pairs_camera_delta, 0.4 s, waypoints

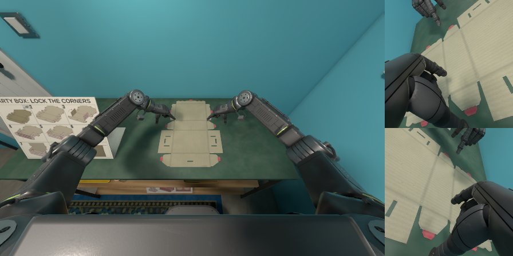R 133 -40 705, -7 57 82, -97 -24 9, 61, tips 13 -11 103, 13 89 104, 5 37 63, -8 34 55, -18 33 50. L -146 -41 704, 5 57 82, -97 23 -10, 61, tips 13 11 103, 13 -89 104, 5 -37 63, -9 -33 56, -18 -33 50. Base. Head 0 54. Camera 605, 0 -58 -81

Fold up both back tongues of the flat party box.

R: position x=+0 y=+0 z=+0 grip=-1 thumb thumb_x=+0 thumb_y=+0 thumb_z=+0 index index_x=+0 index_y=+0 index_z=+0 middle middle_x=+1 middle_y=-1 middle_z=+0 ring ring_x=+0 ring_y=+0 ring_z=+0 little little_x=+0 little_y=+0 little_z=+0 | L: position x=+3 y=+5 z=+4 rotation rx=-0.2 ry=+0.7 rz=-0.3 grip=+1 thumb thumb_x=+0 thumb_y=+0 thumb_z=+0 index index_x=+0 index_y=+0 index_z=+0 middle middle_x=+0 middle_y=+1 middle_z=+0 ring ring_x=+0 ring_y=+0 ring_z=+1 little little_x=+0 little_y=+0 little_z=+1 | base forward=+0 left=+0 turn_left=+0.0 | head pan=+0.0 tilt=-0.1
